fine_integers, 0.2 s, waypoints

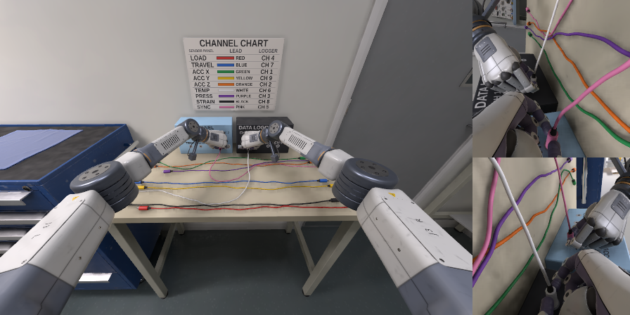R 823 -58 39, 72 3 -69, -4 100 0, 2, tips 22 35 105, 19 58 107, 7 45 63, -10 43 56, -22 42 51. L 820 78 41, 71 -3 -71, 4 100 0, 3, tips 20 -34 106, 18 -58 108, 6 -45 63, -10 -43 56, -22 -41 51. Base. Head 0 34. Camera 131 1 434, 84 0 -55, 0 -100 0
82282,-5798,3889,-486,23301,215,155,2204,3487,10529,1875,5813,10707,653,4473,6266,-997,4253,5603,-2162,4178,5070,82031,7782,4124,535,23535,-170,253,2008,-3388,10567,1827,-5816,10804,640,-4467,6278,-1016,-4284,5581,-2162,-4131,5081,0,0,0,3,5881

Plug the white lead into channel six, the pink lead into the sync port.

82773,-6294,4320,-369,23142,167,0,1924,5333,9472,2224,4019,9599,654,4455,6285,-1012,4280,5595,-2134,4180,5073,82332,8041,4271,460,23442,-146,34,2017,-5255,9570,2261,-3959,9627,638,-4469,6269,-1046,-4333,5627,-2111,-4057,5195,1,-16,3,31,5902
